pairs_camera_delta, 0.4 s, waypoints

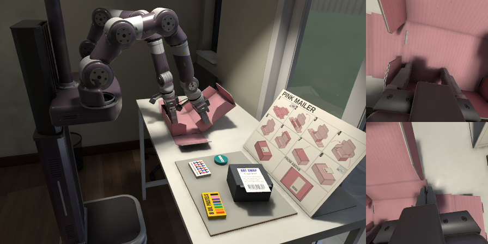R 110 -6 1205, 37 71 59, 34 49 -80, 6. L -53 -22 1334, 16 85 51, 29 45 -85, 76. Base. Camera 1433, 4 -89 -46

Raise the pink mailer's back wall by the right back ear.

R: position x=-42 y=+11 z=-3 rotation rx=-2.8 ry=+1.3 rz=+0.8 grip=-6 | L: position x=-1 y=+11 z=+7 rotation rx=+0.3 ry=-0.4 rz=+0.0 grip=+1
